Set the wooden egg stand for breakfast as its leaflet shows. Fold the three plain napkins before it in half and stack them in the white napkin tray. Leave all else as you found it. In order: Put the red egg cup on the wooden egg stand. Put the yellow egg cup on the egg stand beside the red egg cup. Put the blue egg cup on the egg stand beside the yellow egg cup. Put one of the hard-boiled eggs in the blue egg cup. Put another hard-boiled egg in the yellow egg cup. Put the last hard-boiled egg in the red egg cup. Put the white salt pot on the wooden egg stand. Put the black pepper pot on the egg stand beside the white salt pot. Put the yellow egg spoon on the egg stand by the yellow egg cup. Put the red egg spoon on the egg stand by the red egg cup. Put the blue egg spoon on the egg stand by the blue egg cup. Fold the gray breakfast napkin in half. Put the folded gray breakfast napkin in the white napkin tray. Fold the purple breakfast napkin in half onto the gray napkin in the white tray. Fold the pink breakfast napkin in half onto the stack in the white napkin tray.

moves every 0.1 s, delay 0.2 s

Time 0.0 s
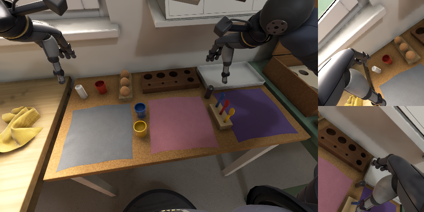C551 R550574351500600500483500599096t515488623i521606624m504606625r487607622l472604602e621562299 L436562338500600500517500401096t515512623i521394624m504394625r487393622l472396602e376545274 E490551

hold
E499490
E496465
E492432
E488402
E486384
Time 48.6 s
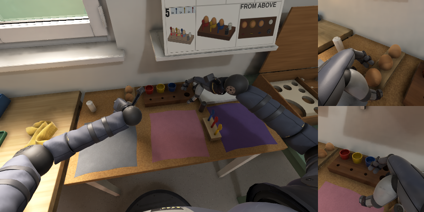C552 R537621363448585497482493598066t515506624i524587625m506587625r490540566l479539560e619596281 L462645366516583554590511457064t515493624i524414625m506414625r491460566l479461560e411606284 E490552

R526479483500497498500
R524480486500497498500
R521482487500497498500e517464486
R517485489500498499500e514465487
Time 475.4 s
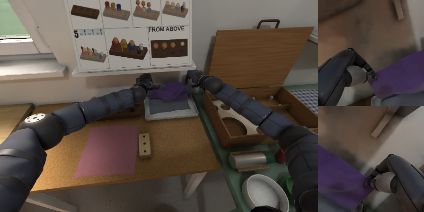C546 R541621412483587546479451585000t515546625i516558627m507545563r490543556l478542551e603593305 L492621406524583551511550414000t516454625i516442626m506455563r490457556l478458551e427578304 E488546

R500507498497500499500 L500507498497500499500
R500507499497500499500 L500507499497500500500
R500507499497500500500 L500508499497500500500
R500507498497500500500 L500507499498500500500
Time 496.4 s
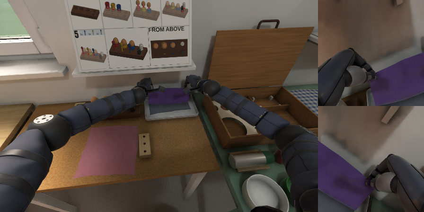C546 R541630411485591539479459589000t515546625i516559627m507545563r490543556l478542551e602594306 L492629406526586543511542410000t516454625i516442626m506455563r490457556l478458551e429580304 E488546

R501506489497501499500 L501506490497500500500
R502507489497501499500 L501507489497500500500
R502506490497501499500 L502507489497500499500
R501507490497501500500 L502507489497500499500
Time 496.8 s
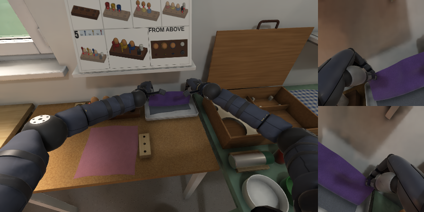C546 R542633406487593535480462590000t515546625i516559627m507545563r490543556l478542551e604595304 L493632401526588540511538408000t516454625i516442626m506455563r490457556l478458551e427580304 E488546

R501508490497501500500 L501508490497500500500
R501508490497502499500e501506495 L501508490497500500500
R501507491497502499500 L501509491497500500500
R500508491497502500500 L501509492497500500500
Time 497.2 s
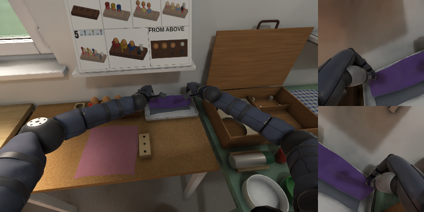C546 R543637402488594532481467592000t515546625i516559627m507545563r490543556l478542551e605596302 L494636397527589536511534407000t516454625i516442626m506455563r490457556l478458551e426582303 E488546

R501508492498501500500 L501508492497500499500
R501508493498501499500 L501508493497500499500
R501508493498501499500 L501509494
R500508494498501500500 L501509494498500500500e500501500
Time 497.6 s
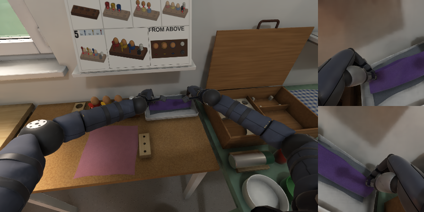C546 R543640398489595528483470594000t515546625i516559627m507545563r490543556l478542551e605597300 L494639393527591532512530405000t516454625i516442626m506455563r490457556l478458551e425583302 E488546

R500507495498501500500 L501508494
R500506496498501500500 L501507496498500500500
R500506496498501499500 L500507496
R500505497499501499500 L500505497
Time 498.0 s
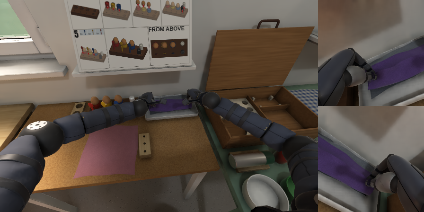C546 R543643395490596526485473595000t515546625i516559627m507545563r490543556l478542551e605598299 L495643390527591530512528405000t516454625i516442626m506455563r490457556l478458551e425584302 E488546

R500503498 L500503498
L500501499499500500500
L500501500
hold
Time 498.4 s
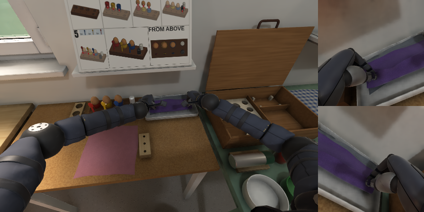C546 R543645394491597525486474596000t515546625i516559627m507545563r490543556l478542551e605599299 L495645389527592529512526404000t516454625i516442626m506455563r490457556l478458551e425585302 E488546

hold
hold
R500500499499501500500
R500501499498501500500 L500500499499500500500
R500502499496500500500 L500501498497500499500
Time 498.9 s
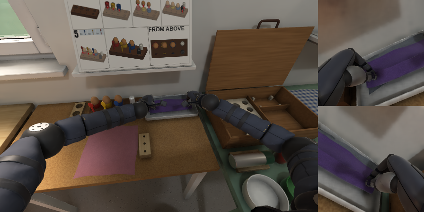C546 R544645394492597524486475596000t515546625i516559627m507545563r490543556l478542551e605599299 L495645389527592528512526404000t516454625i516442626m506455563r490457556l478458551e425585302 E488546

R500503498495499499500 L500503497494500499500
R500503497494500499500 L500504497493500499500
R501504497493500499500 L501504497493500499500
R500504497493500499500 L500504497493500499500
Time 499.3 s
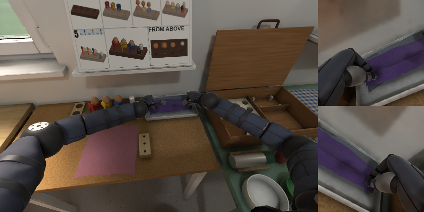C546 R544646393492598518486481597000t515546625i516559627m507545563r490543556l478542551e605598301 L495646388528593522512520403000t516454625i516442626m506455563r490457556l478458551e426583302 E488546

R500503497494500499500 L501503498494501499500e504493503
R500502498496500499500 L501502498496501500500
R501501499497500499500 L500501499498500500500
hold
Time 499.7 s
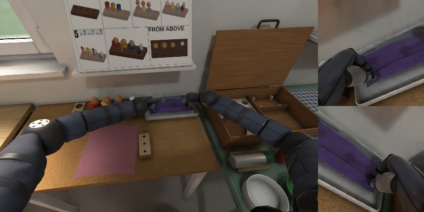C546 R544648392494599509486490598000t515546625i516559627m507545563r490543556l478542551e604597303 L495648387530594513512510401000t516454625i516442626m506455563r490457556l478458551e427582303 E488546

hold
hold
Rt502521492i504476490m500499501 Lt501479491i504522491m500500501r500500501
Rt501507497i502487495m500499504r500498503l500500502 Lt500493496i502512495m500499503r500501502l500500502
Rt499491499i499499498m500498506r500499505l501497505 Lt499511500i500500499m500503507r500501505l501503505
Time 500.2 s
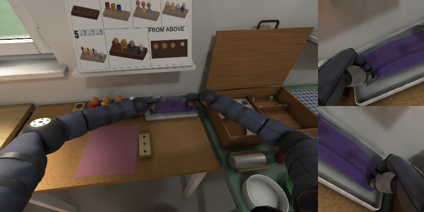C546 R544649392494600507486492599000t516546625i517559627m507545563r490543556l478542551e603596303 L495648387530595512512509401000t516454625i516442626m506455563r490457556l478458551e427582303 E488546

Rt499486499i497503498m500499509r500498506l501496506 Lt498515499i499495499m500503507r500502505l501503507
Rt500484499i499505499l501498506 Lt498515499i499493500m500501507
Rt500490500m500500505r500500502 Lt499509499i499494500r500500502l500500504
Rt500496500i500502500r500500502 Lt500502500i500498500m500500502r500500502l500500502
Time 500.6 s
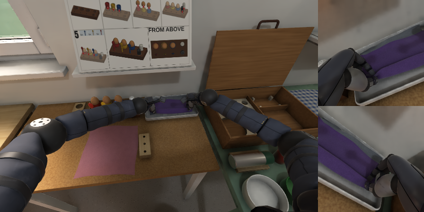C546 R544649392494600507486492599003t515534624i516561625m507543572r490540562l479538557e603596303 L495649386530595512512509401004t515467624i516439625m506457571r490459562l479461558e427582303 E488546

Rt500500501r500500502l500500501 Lm500500501r500500502
Rr500500502 Lm500500501r500500502
Rt500501500r500500502 Lr500500502
hold
Lr500501501
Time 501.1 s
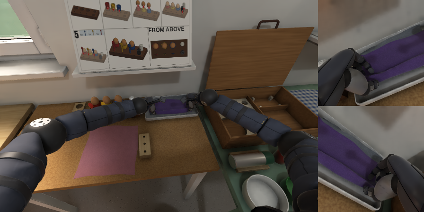C546 R544649392494600507486492599007t515531624i516562625m507543574r490541566l479539560e603596303 L495649386530595512512509401008t515470624i516437625m506457574r490459565l479461560e427582303 E488546

Lr500501501
L500499500
R500498500 L500498500
R500496500 L500497500
R500495501 L499495500
R500494501 L499493500
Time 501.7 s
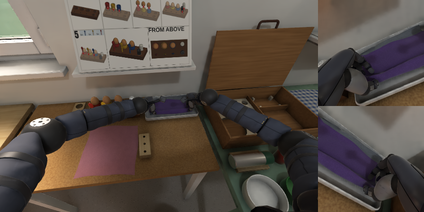C546 R544648392494600507486492599007t515531624i516562625m507543574r490541566l479539560e603596303 L495648387530595512512509401008t515470624i516437625m506457574r490460566l479461560e427581303 E488546

R500492500 L500492500
R499491499 L500492500
R499491498 L500491498500500501500
R499490496500500501500 L499490495
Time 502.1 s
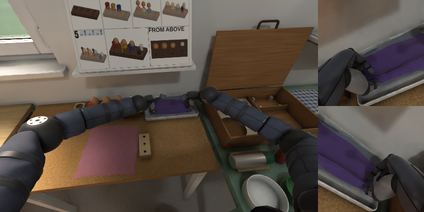C546 R544645392494600507486492599007t515531624i516562625m507543574r490541566l479539560e604595304 L495645387530595512512509401008t515470624i516437625m506457574r490460566l479461560e426580304 E488546

R499489493 L498489493500500501500
R498489489 L498489490499500502500
R498489488 L499490487499500502500
R499490488500500501500 L498490486500500502500e492491501
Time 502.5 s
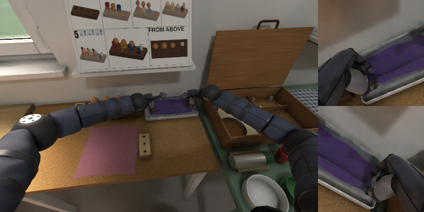C546 R543640389493600507486492599007t515531624i516562625m507543574r490541566l479539560e606593303 L494640383528595512512509401008t515470624i516437625m506457574r490460566l479461560e423577304 E488546

R498491489 L498491488500500502500
R499493491 L499493490
R499495494 L499495494499500501500
R499498496 L499498497
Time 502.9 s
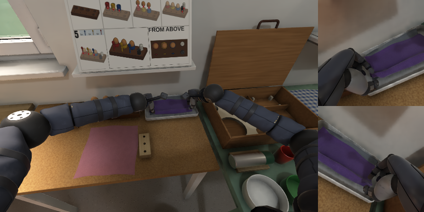C546 R543636384492599507486492599007t515531624i516562625m507543574r490541566l479539560e609592301 L494636378525596512512509401008t515470624i516437625m506457574r490460566l479461560e419574303 E488546

R500499498 L500499498
hold
hold
hold
R499500499t500490500i500510500 L499500499t500509500i499491500
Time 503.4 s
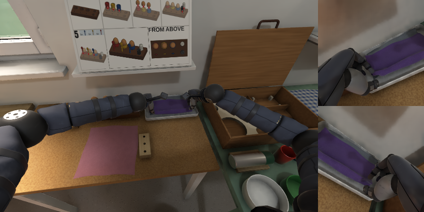C546 R543635383492599507486492599007t515531624i516562625m507543574r490541566l479539560e610592300 L493635377525596511512509401008t515470624i516437625m506457574r490460566l479461560e418573303 E488546

R498500498t500488500i500513500 L498500498t500512500i499488500
R496500495i499511500 L496500495
R494499492499500500500t500495500 L494499492
R491498488 L490499488499500501500
R487498484499501501500 L487499485
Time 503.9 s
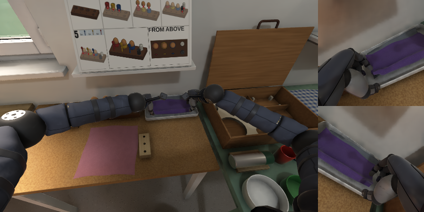C546 R541635381492599507486492599024t515520624i515575625m507543574r490541566l479539560e609592300 L492635376525596511512509401024t515480624i515426625m506457574r490460566l479461560e416573302 E488546

R484499479 L483498481499501501500
R482498476498501500500 L481498477498501501500e477495490
R480497475498501500500 L480498476e476492489
R479498476498501500500 L479498477498501500500
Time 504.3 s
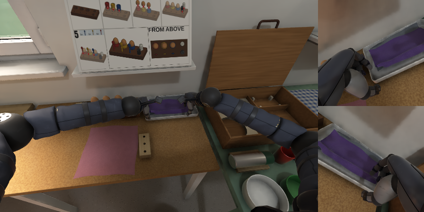C546 R535634374492599506487493599026t515518624i515575625m507543574r490541566l479539560e609593300 L486635368523597510511507401026t515481624i515425625m506457574r490460566l479461560e407572299 E488546

R478499476498501500500 L477498478497501501500
R476499476498501500500 L475499477
R473499477498501500500 L472499478498501501500
R470499479 L470500480
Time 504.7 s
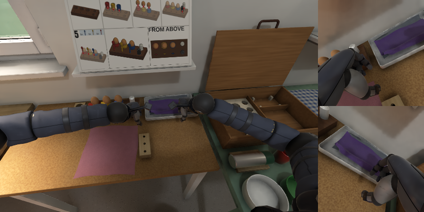C546 R526634363491600503489496599026t515518624i515575625m507543574r490541566l479539560e604597301 L476634358522597507510505401026t515481624i515425625m506457574r490460566l479461560e396570292 E488546

R468500480499501500500e474516508 L469500482498501500500e475492478
R467500482498501500500e470517508 L468501483498501500500e475491477
R466501482498501500500 L466501484498501501500e475491474
R465501482499501500500e469505514 L465501484
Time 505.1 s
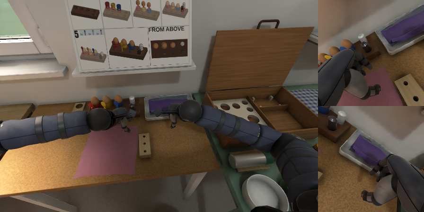C546 R512633353491600501490498600026t515518624i515575625m507543574r490541566l479539560e594603305 L463634349522597504509503400026t515481624i515425625m506457574r490460566l479461560e384567282 E488546

R465501483499501500500e471496519 L466501484499501500500
R466501484499501500500e471491520 L466502484498501500500
R466502483499501500500e470489520 L467502485
R467503484498501500500e470487519 L468502486499501500500
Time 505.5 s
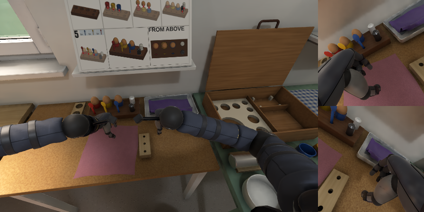C546 R497634346491600499492500600026t515518624i515575625m507543574r490541566l479539560e580603312 L447634342521598502507501400026t515481624i515425625m506457574r490460566l479461560e374564269 E488546

R470504485e471486517 L470504487499501501500
R472506487e474486514 L472506488
R476508489e477488511 L477508490
R480509491e481491508 L480509491499500500500
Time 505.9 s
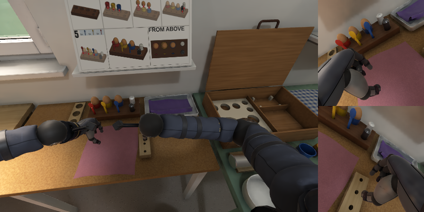C546 R483636339491600498493502600026t515518624i515575625m507543574r490541566l479539560e568597320 L433636336521598500506499400026t515481624i515425625m506457574r490460566l479461560e369562257 E488546

R483511493499499501500e484491507 L482510493499501501500
R484511493e487490507 L484510494
R486510494500499501500e486490506 L487510495
R488508495e488491505 L488508495
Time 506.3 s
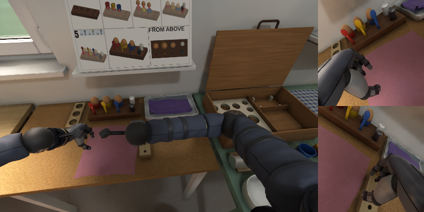C546 R474640335491600497493502600026t515518624i515575625m507543574r490541566l479539560e560593323 L424640332520598499506498400026t515481624i515425625m506457574r490460566l479461560e366562251 E488546

R492506497500499501500e492495502 L492506496
R495504498 L495504498
R497502499 L497503499
R498501499
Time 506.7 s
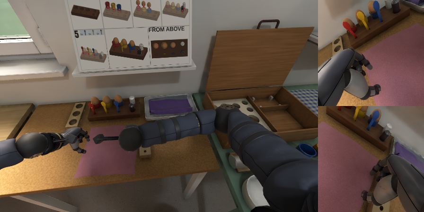C546 R469644333490599497491502600026t515518624i515575625m507543574r490541566l479539560e556591325 L420644330520598499506498400026t515481624i515425625m506457574r490460566l479461560e366563249 E488546

L499500500500499501500
hold
hold
hold
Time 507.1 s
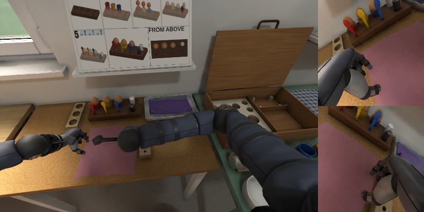C546 R468644333490599497491502600026t515518624i515575625m507543574r490541566l479539560e555591324 L419644330519598499506498400026t515481624i515425625m506457574r490460566l479461560e366563248 E488546

hold
R500501500 L500501500
R500503500 L500503500
R500506500 L500505500
R500508500 L500508500
